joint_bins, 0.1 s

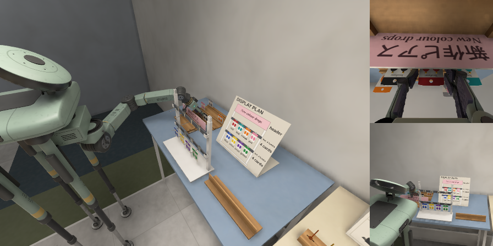R joints -62 94 81 88 109 69 140, 904 200 57, 59 11 -80, -18 98 0, 59. Torso joints 600. Base. Camera 499 -782 747, 22 77 -60, 95 -32 -7

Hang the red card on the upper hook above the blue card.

128 128 128 128 128 128 128 96 128 128 128 128
